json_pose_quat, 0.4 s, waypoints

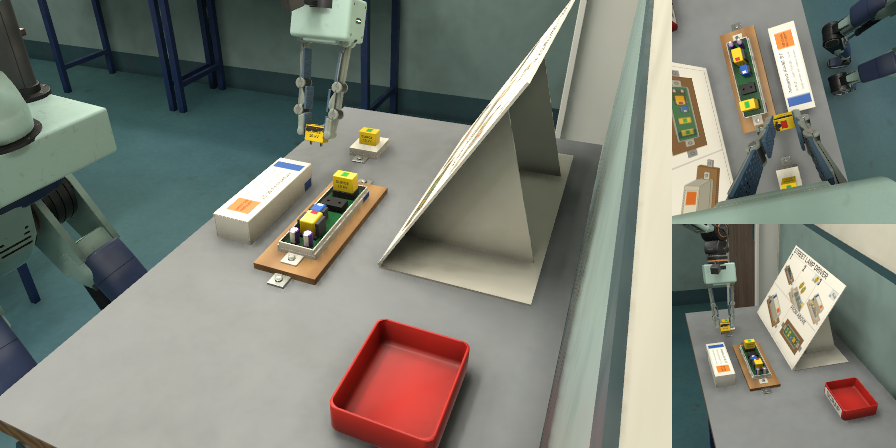R 441 278 904, 4 -33 -94, -99 -11 0, 31. Camera 906 -416 1258, -45 71 -54, 86 52 -3
{"arm": {"position": [0.441, 0.278, 0.904], "rotation": [0.113, 0.733, -0.659, 0.128], "gripper": 0.031}}

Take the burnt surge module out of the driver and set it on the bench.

{"arm": {"position": [0.404, 0.318, 0.878], "rotation": [0.176, 0.718, -0.645, 0.195], "gripper": 0.017}}
